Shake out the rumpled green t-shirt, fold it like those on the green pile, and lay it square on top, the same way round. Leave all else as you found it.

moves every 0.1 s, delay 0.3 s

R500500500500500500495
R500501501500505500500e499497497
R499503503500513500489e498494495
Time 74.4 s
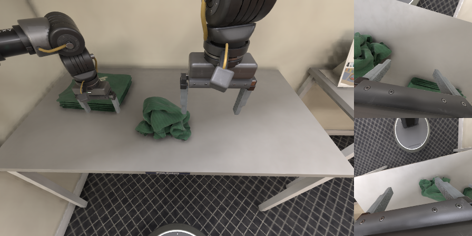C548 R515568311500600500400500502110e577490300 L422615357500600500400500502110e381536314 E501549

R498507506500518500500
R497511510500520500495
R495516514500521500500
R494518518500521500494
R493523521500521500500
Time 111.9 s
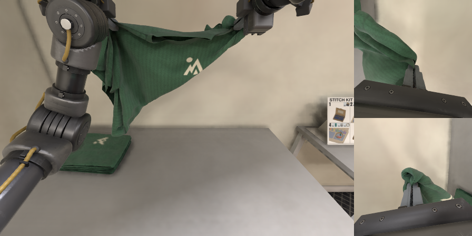C528 R541502383492535593503594465003e595497289 L450502383509534593503406534003e427555326 E500528

hold
hold
hold
hold
hold
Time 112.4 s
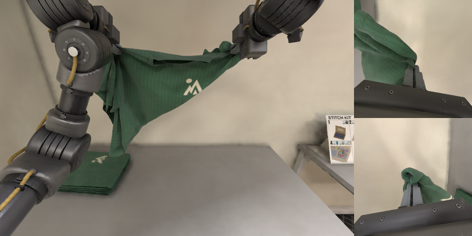C524 R541504383492535593503594465003e595498289 L450504383509534593503406534003e427556326 E500524

hold
hold
hold
hold
hold
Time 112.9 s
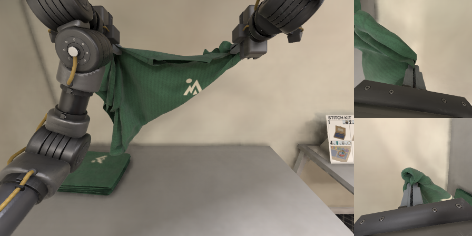C524 R541504383492535593503594465003e595498289 L450504383509534593503406534003e427556326 E500524

hold
hold
hold
hold
hold
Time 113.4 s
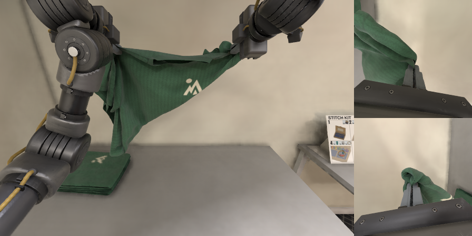C524 R541504383492535593503594465003e595498289 L450504383509534593503406534003e427556326 E500524

E500505
E500517
E500527
E500525
hold
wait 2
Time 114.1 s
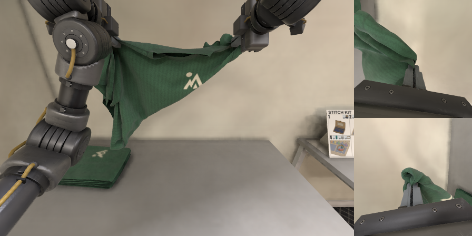C526 R541503383492535593503594465003e595497289 L450503383509534593503406534003e427555326 E500527

hold
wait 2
R500499499501498496500 L499511499500499496500
R499498499501497492500 L499523498500498492500
R498497499502495490500 L500532498500498490500
R497497500502495489500 L501534498500498489500
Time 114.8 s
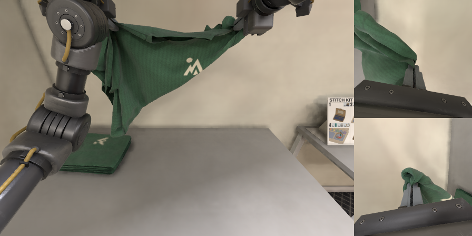C530 R541501383492535593503594465003e595496289 L450502384509534593503406534003e427554326 E500530

R497497500502494488500 L503535498499498488500e488528498
R496496499502494487500 L505536497499497487500
R495496499502493487500 L505538497499497486500
R493496499502493486500 L506541497499497486500
R492496500503493485500 L507542498498497485500
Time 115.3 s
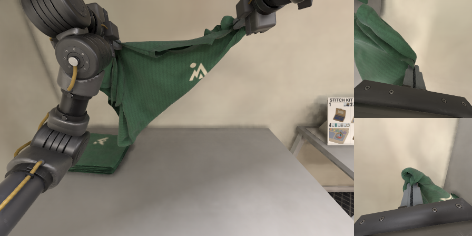C530 R540500383490534594524592469003e595495288 L451518382512533594484408534003e421570326 E500530

R490496500503493484500e494493496 L509542497498496485500
R489496499503493485500 L510541497499496484500
R486495498503492484500 L511541497499496484500e491530490
R485495498503492484500 L513542497498497483500
R484496500503492483500 L515540497498497483500
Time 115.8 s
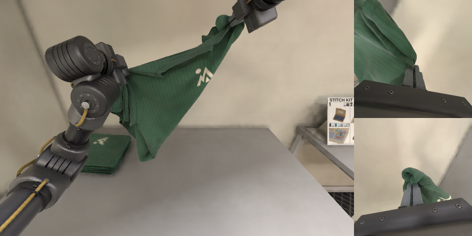C530 R536499383488533594547585476003e594494287 L454536381514532594462415535003e417584323 E500530

R483497500504492483500 L518540496498497483500
R482497500504492483500 L518538497498496483500
R480495499504493484500 L518535496498497483500
R478495498504492484500 L520532496498497483500
R477496498504492484500 L521528495498497483500e503514493
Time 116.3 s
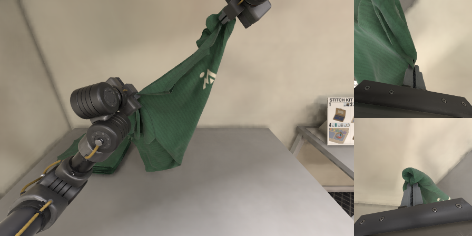C530 R528497383484532593574567489003e588490286 L462559380517530594435432534003e415602317 E500530

R477496499504492483500 L522526496497497483500
R477496499505493484500 L523524497497497484500
R477496499505493485500 L523522498497497484500
R477496499504493486500 L522518498498497485500
R478496500504493486500 L522516497498498485500
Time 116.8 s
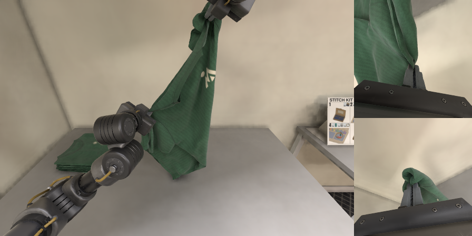C530 R517495383481532593590543504003e579487286 L472574378521529593416456532003e417610313 E500530

R477497499504494486500e480493496 L522513497498498486500
R478497499504494487500 L522511496497498486500
R478496498504494487500 L521508497497498487500e507497501
R480498499504495488500 L520505497498498488500e504497502
R482498501504496490500 L519503496498498489500e502494505
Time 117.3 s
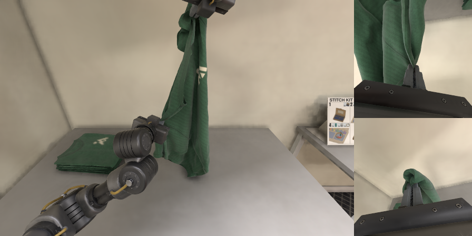C530 R506493383478530593597520517003e570485285 L483582377524527593407480530003e425615310 E500530

R484498501503496491500 L516501495498499490531e500490506
R490498500502497494500 L509500496
L504500498
hold
hold
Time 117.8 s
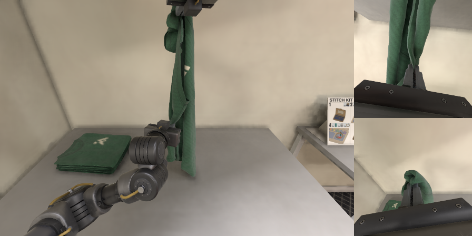C530 R497492383476530592597501525003e563484285 L492584375526526593404500527003e425611313 E500530

hold
L501499497
L501497489
L497495484e463436526
L493497488e471453516
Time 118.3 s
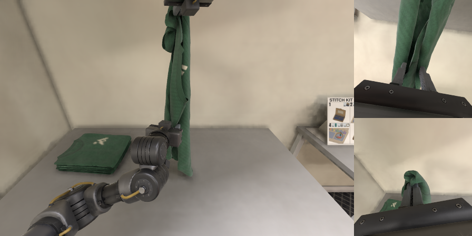C530 R496492383476530592597500525003e563484285 L492584375526526593404500527034e425612313 E500530

hold
hold
hold
hold
hold
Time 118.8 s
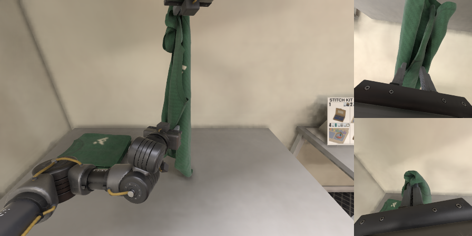C530 R496492383476530592597500525003e563484285 L492583371526526593404500527034e415592321 E500530

hold
R499500500 L500501500
hold
hold
R501499500
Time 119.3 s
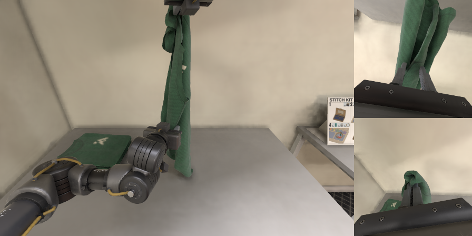C530 R496492383476530592597500525003e563484285 L492583371526526593404500527034e415593320 E500530

hold
hold
hold
hold
hold
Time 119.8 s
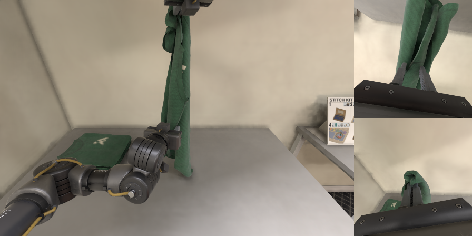C530 R496492383476530592597500525003e563484285 L492584371526526593404500527034e415593320 E500530

hold
hold
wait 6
L505499498499495500503
L505500499499489500500
L502498502500484500497
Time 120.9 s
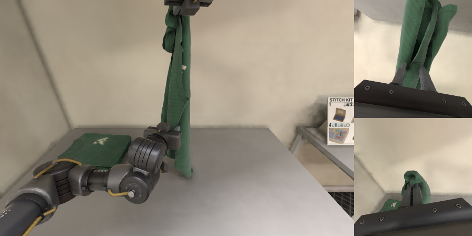C530 R496492383476530592597500525003e563484285 L492584371526526593404500527034e415593320 E500530

L503501500500483500500
L504499500500483500494
L501499502500484500500
L498500505499486500500
L497501506499487500500
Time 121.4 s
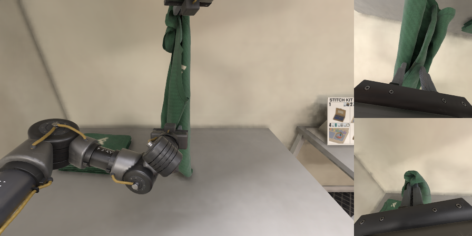C530 R496492383476530592597500525003e563484285 L494584371506525597400500506031e424559327 E500530

L497501505499490500500
L499500502500494500497
L500499500500498500496
hold
L499500499500500500503
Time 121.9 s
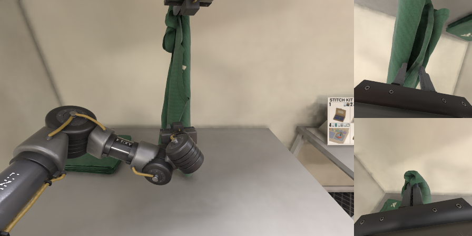C530 R496492383476530592597500525003e563484285 L493584373485526595401500484028e433557327 E500530

hold
hold
hold
hold
hold
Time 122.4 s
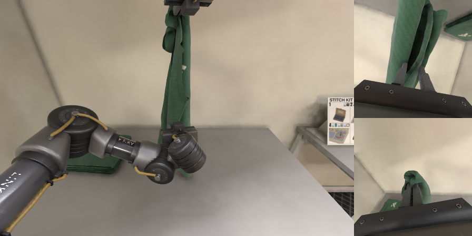C530 R496492383476530592597500525003e563484285 L493584373484526595401500483030e433557327 E500530

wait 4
L500499500500500500490
L500499500500500500490
L500500500500500500490
L500500500500500500490
L500500500500500500492
L500500499500500500495
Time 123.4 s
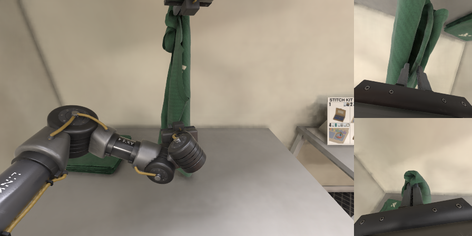C530 R496492383476530592597500525003e563484285 L493584373484526595401500483020e433557327 E500530

L500500499
hold
hold
hold
hold
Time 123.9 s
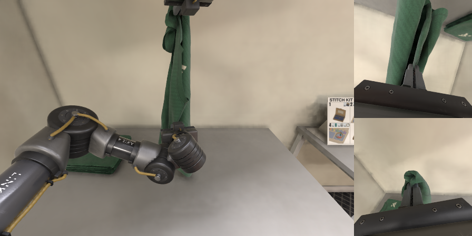C530 R496492383476530592597500525003e563484285 L493584373484526595401500483003e433557327 E500530

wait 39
L500500500500501500500
L497499498500506502500
L494497495500513504500
L487495491500517506500
L482494488500518506500
L482494487500519507500
L487495488500519506500e458527493
L493497493501513504500e473524494
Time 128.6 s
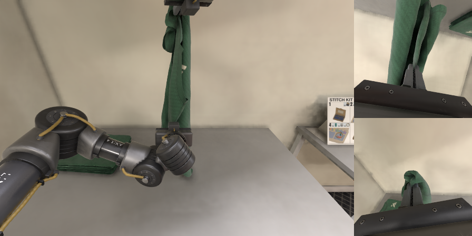C530 R496492383476530592597500526003e563484285 L490583371499526597400494501003e419558326 E500530

hold
hold
hold
hold
hold
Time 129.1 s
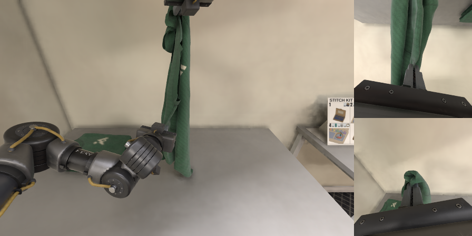C530 R496492383476530592597500525003e563484285 L485581367518526595403487522003e408566324 E500530

hold
hold
hold
hold
hold
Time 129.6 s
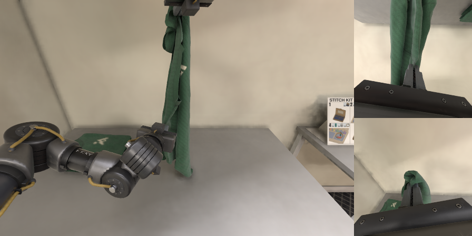C530 R496492383476530592597500525003e563484285 L485581367518526595403487522003e407566324 E500530

hold
hold
hold
hold
hold
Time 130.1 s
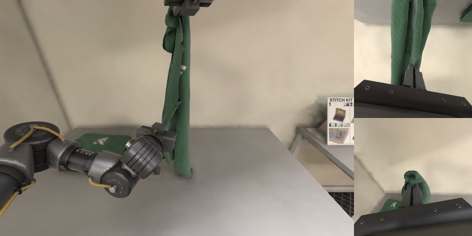C530 R496492383476530592597500525003e563484285 L485581367518526595403487521003e407566324 E500530

hold
hold
hold
hold
hold
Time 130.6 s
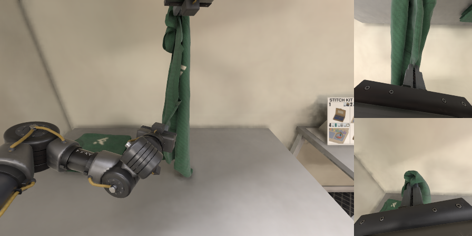C530 R496492383476530592597500525003e563484285 L485581367518526595403487521003e407566324 E500530

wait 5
R506500499499501504500 L495498501500501504500
R513500499498503508500 L489495503501502508500
R518500499497504511500 L484493504501503511500
R519500500496505512500 L483491505502504511500
R521501500496505512500 L483490505501504512500e489530493
R523501500496505513500 L482487506502503513500e491532491
R524500500496506514500 L481484506502503514500e494532491
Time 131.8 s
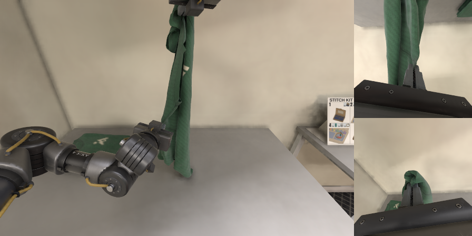C530 R500493383476530592597509522003e567485285 L482580368518527595405478524003e404570323 E500530

R526499501496506516500 L480481506503504515500e496529492
R525499500496506516500 L480479506502505515500e502525494
R524500500495507516500 L480477507502505516500e505517497
R524502500495507517500 L481474508502504516500e509513499
R523503500495507517500 L481471507503504516500e509507501
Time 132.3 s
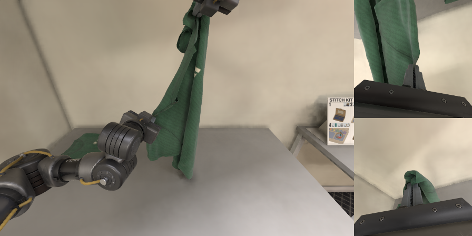C530 R512493383478531593594533512003e577487286 L472573371518528594414457529003e401586319 E500530

R522503500496507517500 L481468507503505517500e509497504
R521503499495507517500 L483465506503505517500e508487506
R520504499495508518500 L484461506502505517500
R520503499495508518500 L484460506502505517500e512483508
R518504500496507517500 L486460506502505517500e517484508
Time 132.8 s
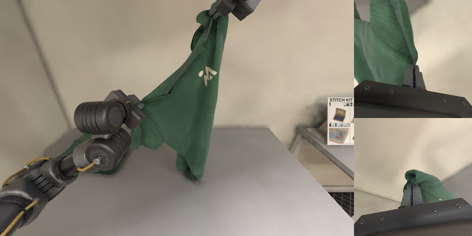C530 R524494383480532593579561496003e588490287 L462558375518530594435433534003e406590319 E500530

R516504500496507517500 L487459506503505517500
R514504500496507517500 L490458506503505516500
R512503500496507517500 L491456507502505516500
R510503500496507516500 L493456507502505515500
R510504500496507516500 L495456506502505514500e524472507
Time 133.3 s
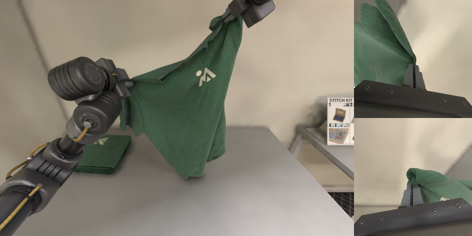C530 R533496383481533593555581482003e594494287 L455538378518532593460416536003e413581323 E500530

R508504499497507515500 L496458506502504514500e523472505
R506504499497506514500 L497461506502504513500
R505504500497506513500 L498463505502504512500
R504504500497505513500 L498466504502504511500
R502503500498505512500 L499468504502504511500
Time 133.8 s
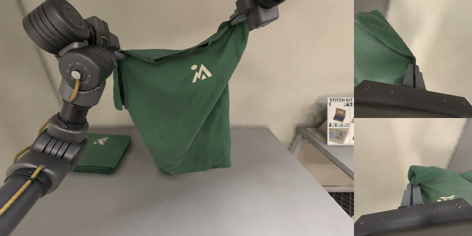C530 R538498383483534593528592472003e598497288 L452517382518534592486408537003e424565326 E500530

R502502500498504510500 L500471504502503510500
R501501499498503506500 L501482502
L500492500
L499499499501500500500
hold
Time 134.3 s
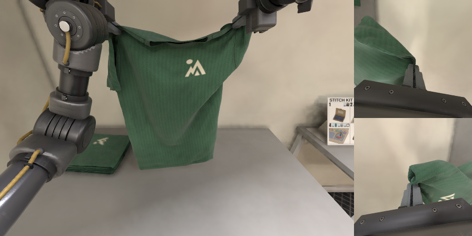C530 R540500383484534592507594466003e599498290 L452501384517535592506406535003e431553326 E500530

L499500500
hold
hold
hold
hold
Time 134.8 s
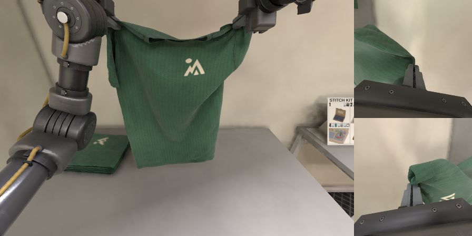C530 R540500383484535592506594466003e599498290 L452501384517534592506406534003e431554326 E500530

hold
hold
hold
hold
hold
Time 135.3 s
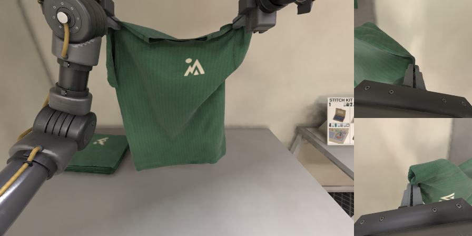C530 R540500383484535592506594466003e599498290 L452501384517534592506406534003e431554326 E500530

hold
hold
hold
hold
hold
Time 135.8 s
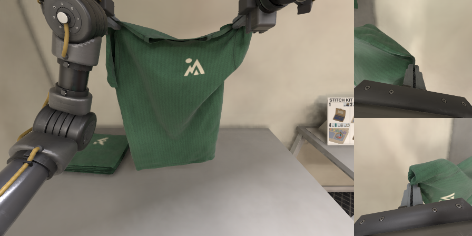C530 R540500383484535592506594466003e598498290 L452501384517534592506406534003e431554326 E500530

hold
hold
hold
hold
hold
